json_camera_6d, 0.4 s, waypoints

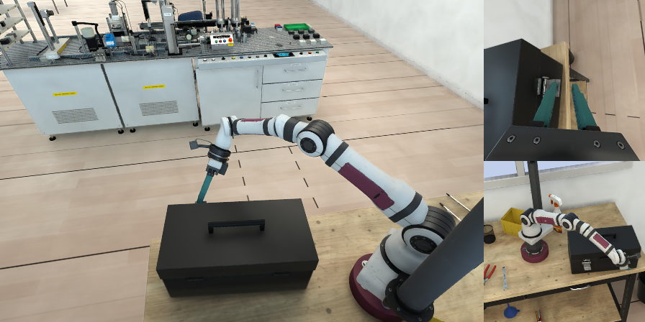R -130 116 854, -38 90 20, -5 -24 97, 30. Camera 775, 0 -74 -67
{"arm": {"position": [-0.130, 0.116, 0.854], "rotation": [-0.922, -0.364, -0.133, -0.046, -0.237, 0.970], "gripper": 0.030}}

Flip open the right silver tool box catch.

{"arm": {"position": [-0.130, 0.127, 0.868], "rotation": [-0.913, -0.397, -0.093, -0.044, -0.130, 0.991], "gripper": 0.030}}
